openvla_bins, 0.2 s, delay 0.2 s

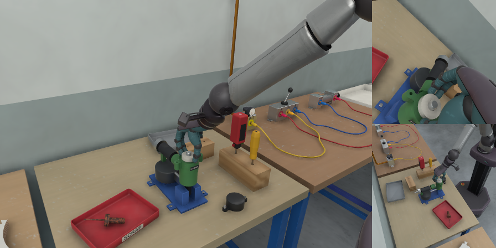R 8 88 828, -1 90 44, -61 -36 71, 40, tips 15 18 124, 24 73 126, 6 74 125, -10 42 59, -22 40 54. Camera 1455, 2 -91 -42

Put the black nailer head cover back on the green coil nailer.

128 127 128 128 128 128 149 128 126 128 129 128 128 128 130 128 128 128 129 128 127 128
